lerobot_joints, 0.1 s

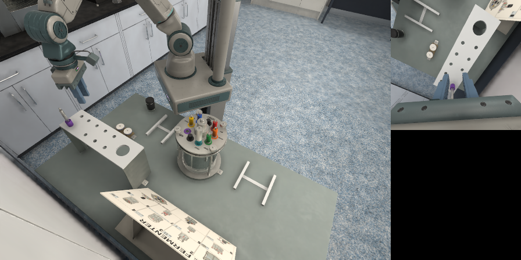R joints 14 31 60 100 -29 67 -105, 485 239 383, 0 0 -100, 36 93 0, 27. Torso joints 590. Base. Camera 343 852 840, -26 -58 -77, -93 38 3
{"j1.pos": 14.3, "j2.pos": 31.2, "j3.pos": 59.9, "j4.pos": 99.5, "j5.pos": -29.2, "j6.pos": 66.6, "j7.pos": -105.0, "grip.pos": 25, "t1.pos": 589.9, "forward.pos": 0.0, "left.pos": 0.0, "turn_left.pos": 0.0}

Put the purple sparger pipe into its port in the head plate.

{"j1.pos": 15.3, "j2.pos": 35.1, "j3.pos": 57.2, "j4.pos": 93.4, "j5.pos": -31.0, "j6.pos": 69.0, "j7.pos": -108.8, "grip.pos": 25, "t1.pos": 589.9, "forward.pos": 0.0, "left.pos": 0.0, "turn_left.pos": 0.0}
